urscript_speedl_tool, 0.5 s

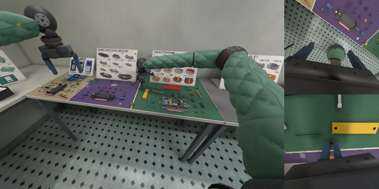R 1 465 702, 0 100 0, -1 0 -100, 12. L -385 209 462, 0 100 0, 98 0 17, 110. Base. Camera 487, 0 62 79, 100 0 0

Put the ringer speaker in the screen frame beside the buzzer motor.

speedl(in_tool([0.085, 0.052, -0.093, 0.00, 0.00, 0.48]), a=5) # right
rq_move(233) # right
speedl(in_tool([0.000, 0.000, 0.000, 0.00, 0.00, 0.00]), a=5) # left
rq_move(0) # left
set_base([0.000, 0.000, -0.002])
